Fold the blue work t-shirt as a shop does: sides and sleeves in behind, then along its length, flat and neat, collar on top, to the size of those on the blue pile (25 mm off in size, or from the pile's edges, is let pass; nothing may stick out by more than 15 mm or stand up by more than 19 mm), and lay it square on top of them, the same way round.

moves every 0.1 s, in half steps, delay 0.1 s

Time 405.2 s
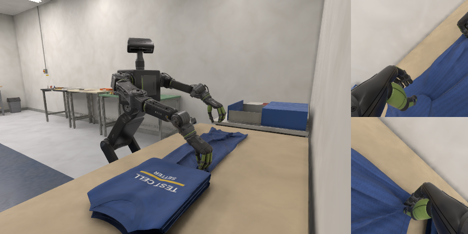C512 R535597452498600501588502453000t515537626i521551626m504550626r487547621l472549610e457532508 L565568543513599489427517566032t515477624i521430626m504429625r487429622l473428609e545535642

hold
hold
R499494504i498478490
R499490504500500498500
R499486504497502495500
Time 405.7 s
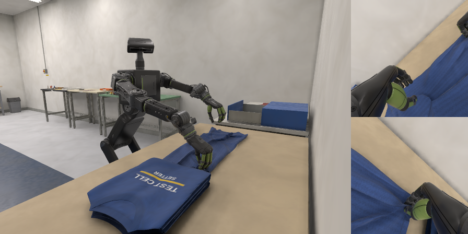C512 R536596452499600501588501453000t516540625i522552626m503550625r487547621l472549610e456532508 L565568543512599489427517566032t515477624i521430626m504429625r487429622l473428609e545535642

R499484502497502495500t504534483
R499480502496502493500
R501476504496500493500
R501478504496500493500
R501480504496502493500e489492490
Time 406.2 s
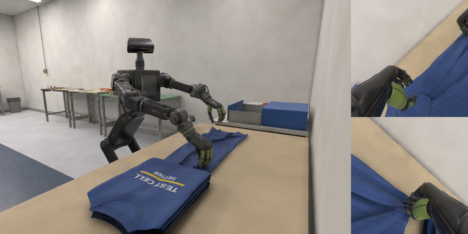C512 R536591451505600497588494452000t516541625i523552626m503550625r487547621l472549610e449531503 L565568543513599489427517566032t515477624i521430626m504429625r487429622l473428609e545535642

R499484504e494488493
R499488502499500496500
hold
hold
R499496504
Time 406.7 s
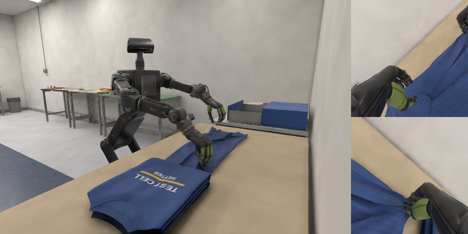C512 R537590451508600496587491452000t516541625i523552626m503550625r487547621l472549610e447529502 L565568543513599489427517566032t515477624i521430626m504429625r487429622l473428609e545535642

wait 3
R500496506
R500496508 B500498500
R500496510 B501496500
R501496512 B501495500
R503498514 B501494500
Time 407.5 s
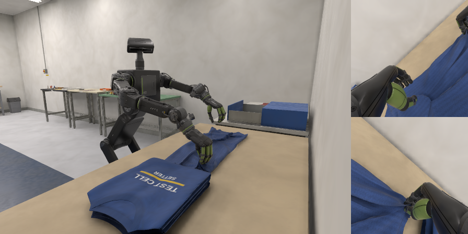C512 R537589451508600496587491452000t516541625i523552626m503550625r487547621l472549610e446529501 L565568542513599488427517566032t515477624i521430626m504429625r487429622l473428609e545535641

R504496517 B501492500
R505496521 B502491500
R505496521 B502490500
R506498523 B502489500
R507496527 B502488500
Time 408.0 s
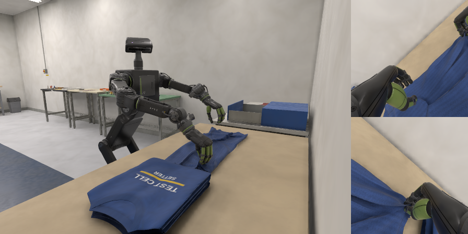C512 R537590451508600496587491452000t516541625i523552626m503550625r487547621l472549610e443529495 L563568537512599489427517566032t515477624i521430626m504429625r487429622l473428609e543535636

R509496529 B502487500
R510496531 B502486500
R510498533 B502486500
R510498533 B503485500
R510498533 B503485500
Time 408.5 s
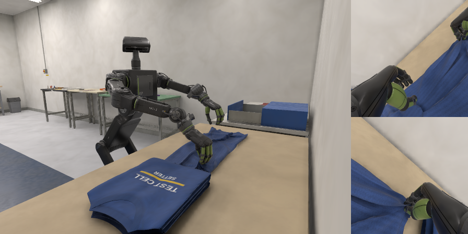C512 R537590451508600496587491452000t516541625i523552626m503550625r487547621l472549610e440529488 L560568530513599489427517566032t515477624i521430626m504429625r487429622l473428609e540535629

R511496534 B503484500
R511496534 B503484500
R511496534 B503483500
R511498534 B502484500
R511498534500500502500 B502484500
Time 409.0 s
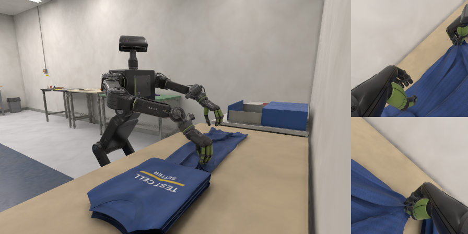C512 R537589451508600496587491452000t516541625i523552626m503550625r487547621l472549610e437529480 L557568521512599489427517566032t515477624i521430626m504429625r487429622l473428609e536535620

R510498533e516494506 B503484500
R513496534 B503484500
R512496530 B503485500
R509498529 B503486500
R507496529 B502487500
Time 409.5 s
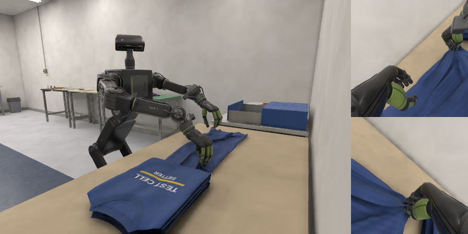C512 R537590451507600496587492452000t516541625i523552626m503550625r487547621l472549610e437528474 L554568514513599489427517566032t515477624i521430626m504429625r487429622l473428609e534535614

R507496527 B502488500
R507496527 B502488500
R508498523 B502489500
R507498519 B502490500
R507496519 B502491500
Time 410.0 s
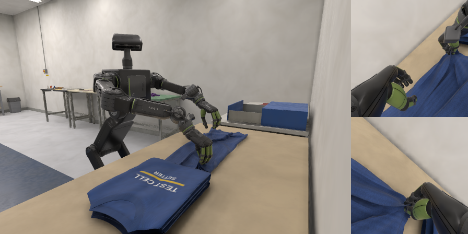C512 R537590451507600496587491452000t516541625i523552626m503550625r487547621l472549610e436528468 L551568507513599489427517566032t515477624i521430626m504429625r487429622l473428609e531535606

R504496517 B501493500
R501496514 B501495500
R501496512 B501496500
R502498510 B500497500
B500498500
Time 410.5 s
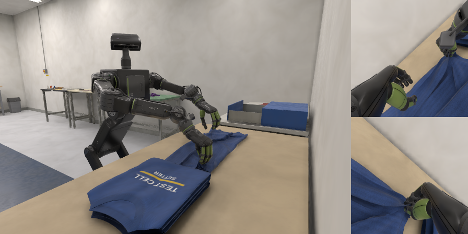C512 R537590451507600496587491452000t516541625i523552626m503550625r487547621l472549610e436528466 L550568505512599489427517566032t515477624i521430626m504429625r487429622l473428609e530535604

hold
R499496502
hold
hold
L488498503500504500500t500495500i500506500m500505500r500505500l500504500
R499498502500500502500 L476500502500508500500
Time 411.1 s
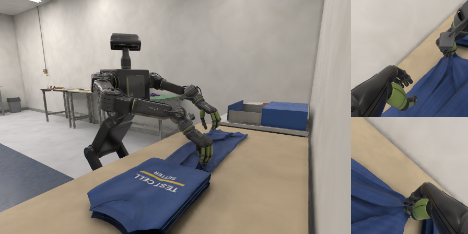C512 R537590451507600496587491452000t516541625i523552626m503550625r487547621l472549610e436529466 L550568505512599488427517566032t515477624i521430626m504429625r487429622l473428609e529535604

R498498500 L463504501500512502500i500506500m500505500r500505500l500505500
R498496500500500502500 L454508499502516501500t500496500i500505500m499505500r500505500l500505500
R498498500503498503500 L446512497502520501500t500496500
R500498502503498503500 L436514493502524501500t500496500m500503500
R500498502501500504500 L436518491502524501500t500494499i500504499
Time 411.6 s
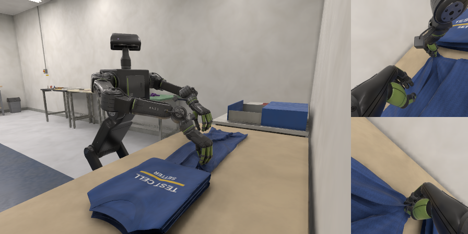C512 R537590451504600498588495452000t516541625i523552626m503550625r487547621l472549610e437528466 L536571503509599488440515578015t515469624i521439626m504438625r487438622l473435609e529538604

R498500500501500504500 L438518491500524502500t500501500i500500499l500501500
R498500500503498503500 L439520488500526502500t500501500i500499500
R498500500503498505500 L441522486502526501500e492506485
R500500502501500506500 L444524481502524501500e491504482
R500500502501500506500 L447524478502522501500t500499500
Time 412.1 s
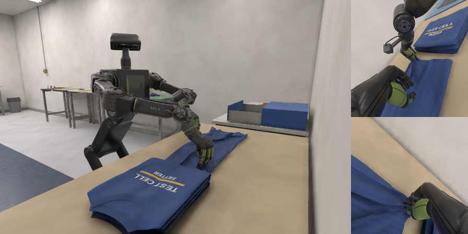C512 R537591451500600500588500453000t516541625i523552626m503550625r487547621l472549610e439528467 L521577500506599489458513590015t515468624i521439625m504438625r488438622l473436609e527540602

R500502502504500509500 L444528475502524501500
R502504500505500511500 L445530470502524501500
R502504501505500511500 L448536472502524501500
R502506501505500511500 L454538474502522501500
R503506503504500509500 L471536483502516501500
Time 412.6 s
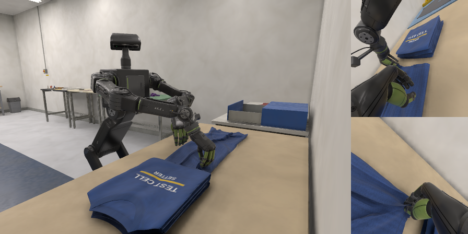C512 R537592450491600504588510453000t516541625i523552626m503550625r487547621l472549610e444528471 L506586492502600491479510597014t515467624i521439625m504438625r488438622l473436609e523543595

R501508504504500507500 L485534491500512500500
R499508502503500505500 L495528497
R499508504503500505500 L496522499
L498512500500500500500
hold
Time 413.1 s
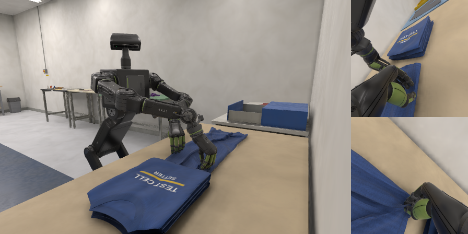C512 R537595451485598508587517454000t516541624i523552626m503550625r487547621l472549610e450529476 L503595489501600491486509599014t515467624i521439625m504438625r488438622l473436609e519547592

hold
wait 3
R498498500
hold
hold
R499498502
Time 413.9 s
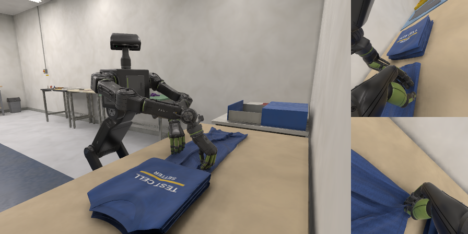C512 R537595450485598508587517454000t516541624i523552626m503550625r487547621l472549610e450529476 L503595489501600491486509599014t515467624i521439625m504438625r488438622l473436609e519547592

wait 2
R499500502 L499500502
L499504502
R499502502 L499506502
L499506502
R497502505 L499506502
R497502505 L500504502
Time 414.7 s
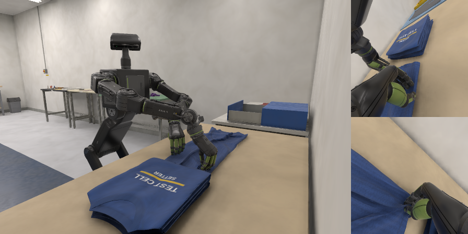C512 R537596450485598508587517454000t516541624i523552626m503550625r487547621l472549610e450530476 L503597489501600492486509599014t515467624i521439625m504438625r488438622l473436609e518548592

L500502502
hold
hold
hold
L499500502
hold
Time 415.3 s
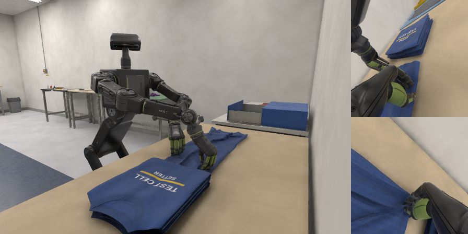C512 R537596450485599508587517454000t516541624i523552626m503550625r487547621l472549610e450530476 L503598489501600491486509599014t515467624i521439625m504439625r488438622l473436609e518548592

L499500502
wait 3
R495502503t503532484i496479491m501491496 L500500502t500501500
R493502506498500499500t502521490i497488495m501498498r500506501l499505501 L500502502
R491500506t500499498i499507500m501511500r500513501l498515501 Lt500501501
R489500507500500498500t500483500i499517500m500521501r499522501l500521500
